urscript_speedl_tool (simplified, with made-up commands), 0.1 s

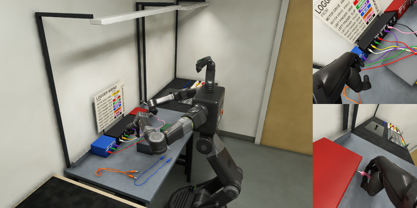R -67 1099 2059, -25 96 11, 39 0 92, 0, tips 16 36 105, 18 58 107, 6 45 63, -10 43 56, -22 41 51. L -163 948 1480, 0 100 0, 73 0 -69, 17, tips 16 -25 106, 17 -69 107, 6 -44 75, -10 -40 66, -22 -39 60. Base. Camera 1947, 0 43 90, 100 1 0

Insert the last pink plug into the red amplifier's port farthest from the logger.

right: speedl(in_tool([0.043, 0.002, 0.008, 0.00, 0.00, 0.00]), a=5)
right: rq_move(255)
right: set_thumb([0.000, 0.000, 0.000])
right: set_index([0.000, 0.000, 0.000])
right: set_middle([0.000, 0.000, 0.000])
right: set_ring([0.000, 0.000, 0.000])
right: set_little([0.000, 0.000, 0.000])
left: speedl(in_tool([0.000, 0.000, 0.000, 0.00, 0.00, 0.00]), a=5)
left: rq_move(211)
left: set_thumb([0.000, 0.000, 0.000])
left: set_index([0.000, 0.000, 0.000])
left: set_middle([0.000, 0.000, 0.000])
left: set_ring([0.000, 0.000, 0.000])
left: set_little([0.000, 0.000, 0.000])
set_base([0.000, 0.000, 0.00])
